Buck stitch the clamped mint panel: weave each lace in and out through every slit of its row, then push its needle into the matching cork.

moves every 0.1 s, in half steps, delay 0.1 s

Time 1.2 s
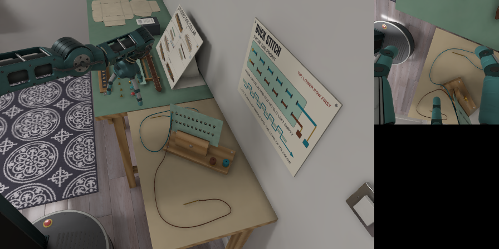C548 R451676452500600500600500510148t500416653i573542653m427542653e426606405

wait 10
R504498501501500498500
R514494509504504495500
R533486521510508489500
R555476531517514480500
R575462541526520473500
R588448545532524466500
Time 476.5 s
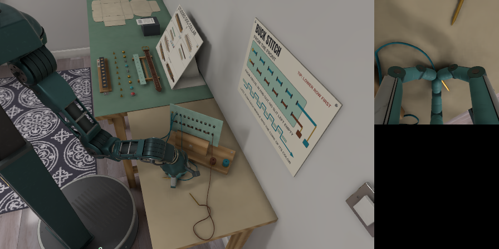C548 R500723378500600500410501456004t500491637i509505637m491505637e429693396

Rt500501499i499499499m501499499
Rt500504496i492496495m506496495
R500504498t500505495i491495493m507496493
R500490500
R500476498t500506495i490494493m508495493
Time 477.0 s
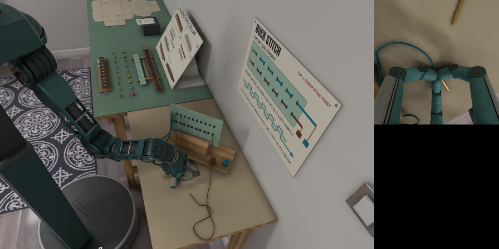C548 R499723378500600500410500456002t500492636i510506636m492504637e429693396

R505468487496498498500m509495493
R509468473492496495500t500507495i489494492m510494492
R517464454485492492500
R523456436479490490500t500508494i488493491m510494491
R529446419475488487500t500508493i487492490m511494490
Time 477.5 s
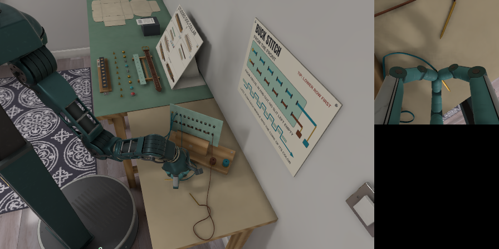C548 R502714371505600492412500452001t500492636i510506636m493504637e433691393

R530436407471486487500
R526430402469484487500t500509493i486492489m512493489
R522424402467484486500
R518420403467486488500t500510492i485491488m513492488
R516418405465486490500t500511491i483490487m515492487
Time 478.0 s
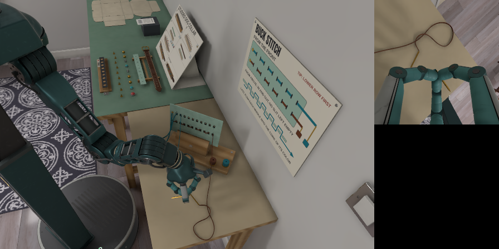C548 R510696345519593468419496441001t500493636i510506636m493504636e439682383

R512414407465486490500
R506412410465486492500t500512490i482490485m516491485
R501410412464486494500
R499406413464486494500
R493404417464488494500
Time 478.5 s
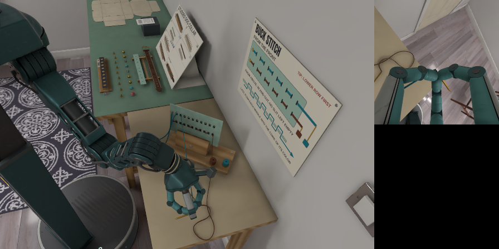C548 R512672319531576443427481435001t500493636i510506636m493504636e444671372

R488402420464488496500
R486400424464488498500
R484398426464490500500
R477398431464490502500
R475394435464490502500
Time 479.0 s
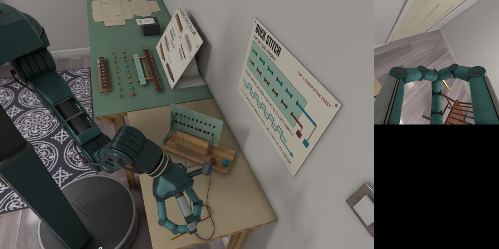C548 R509645298540554426433461436001t500493636i510506636m493504636e444658361

R470392439464490502500
R466392442461490504500
R463390448461490506500
R461390452463492508500
R456388455463492508500
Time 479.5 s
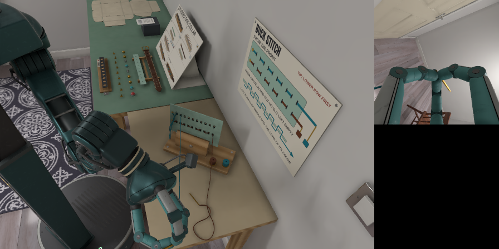C548 R501615282546528416441438448001t500493636i510506636m493504636e442645351

R454388461461492510500
R451386467461492512500
R449386472460492514500
R446386478460494516500
R443386484460494516500
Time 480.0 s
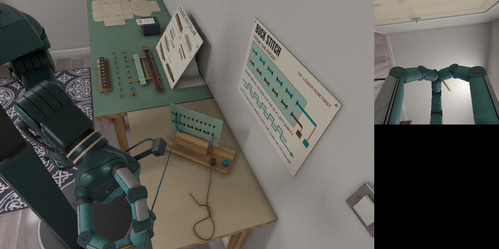C548 R488584273551503414453417470001t500493636i510506636m493504636e436629342

R441386490460494518500
R438388495460494520500
R439396504461496522500
R443406506466498520500
R453422505472498517500
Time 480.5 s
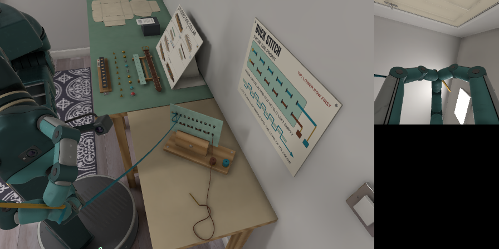C548 R472554271557482420470404500001t500493636i510506636m493504636e427612337

R466438498480500514500
R478454484489500507500
R487462470
R491472469
R495478475
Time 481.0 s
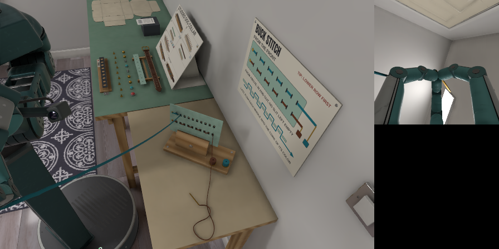C548 R465540268559477423478403512000t500493636i510506636m493504636e420599336

R494484481
R496486485
R497492492
hold
hold
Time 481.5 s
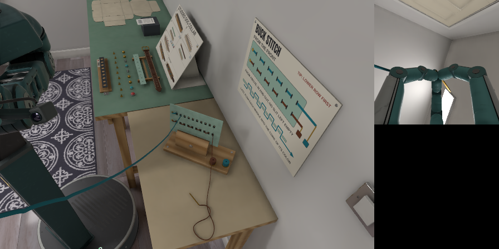C548 R464536264559477423478403512000t500493636i510506636m493504636e417592338

hold
hold
hold
hold
hold
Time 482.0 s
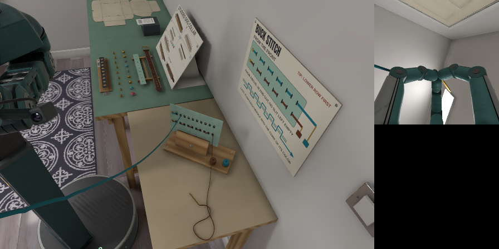C548 R464536264559477423478403512000t500493636i510506636m493504636e417592338

hold
hold
hold
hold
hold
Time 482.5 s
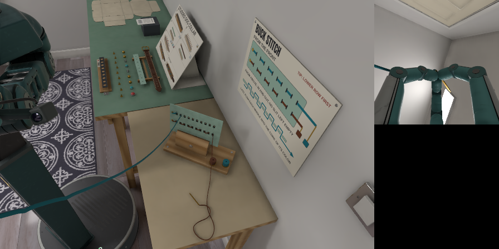C548 R464536264559477423478403512000t500493636i510506636m493504636e417592337

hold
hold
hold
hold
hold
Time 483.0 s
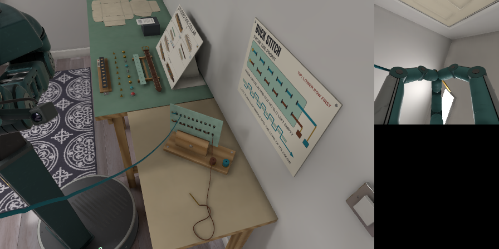C548 R464536264559477423478403512000t500493636i510506636m493504636e417592337

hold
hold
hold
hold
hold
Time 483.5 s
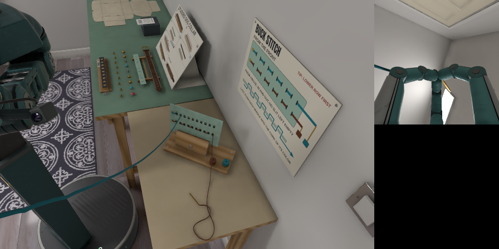C548 R464536264559477423478403512000t500493636i510506636m493504636e417592337

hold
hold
R503510512
R507524529498498500500
R517538544492490499500
R527550553484482496500
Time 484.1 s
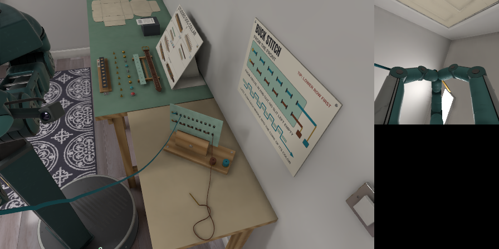C548 R465540268560476424477403513000t500494636i509505636m494504636e418596337

R531566564480476496500
R533582572478472500500
R532592576478468502500
R530596578481468504500
R526600579483468506500
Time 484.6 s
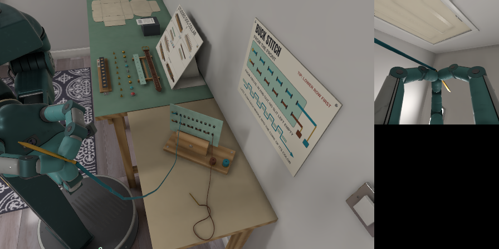C548 R474560286575463445472407524000t500494636i509505636m494503636e421626335

R524600579485468508500
R520600581487470509500
R513598582487470509500
R509598583487470511500
R505598583487470511500
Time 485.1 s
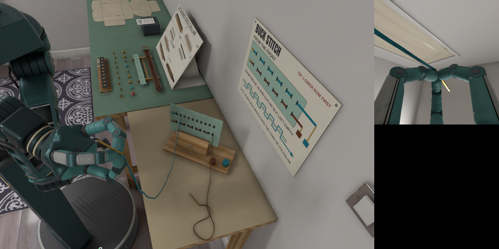C548 R479586309589464472472408528000t500494636i509505636m494503636e419653341

R503596585487470511500
R499594588487468511500
R492590590485468510500
R488588591485468510500
R484586593485468508500
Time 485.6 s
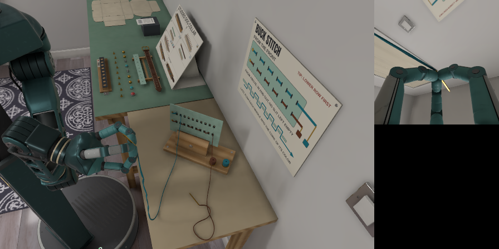C548 R479611333596471501472409532000t500494636i509505636m494503636e414674352

R482584595485468508500
R478582594483468508500
R474580594481468506500
R470578595479466506500
R470576595475466505500
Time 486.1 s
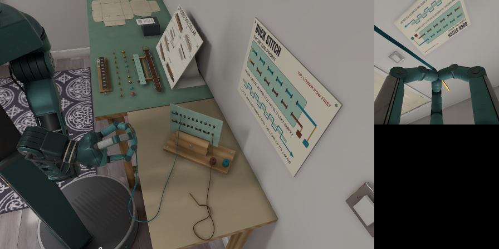C548 R473634359593480532468413537000t500494636i509505636m494503636e407690368

R470578593471466505500
R474582590469466505500
R489590581463468506500
R509598569455472511500
R539598548452482519500
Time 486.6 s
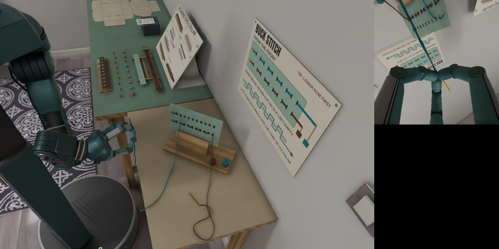C548 R468657383579499561460424551000t500494636i509505636m494503636e401700387

R567594531453494523500
R588586525457502526500
R596576526459510526500
R599560535457516522500
R594546546458518516500
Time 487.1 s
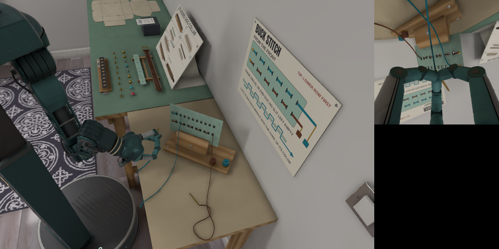C548 R487681392573540555473442577000t500494636i509505636m494503636e409701397

R579528553463516510500
R561514553467514505500
R542504543476510499500
R525500531484508498500
R510498515492504499500
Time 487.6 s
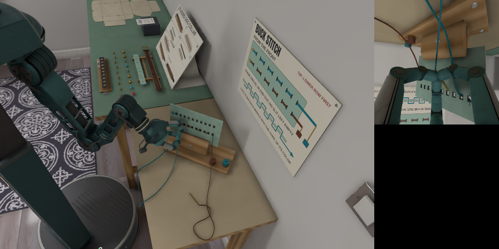C548 R504688404575557533486466593000t500494636i509505636m494503636e418700408

R503498506
hold
hold
hold
hold
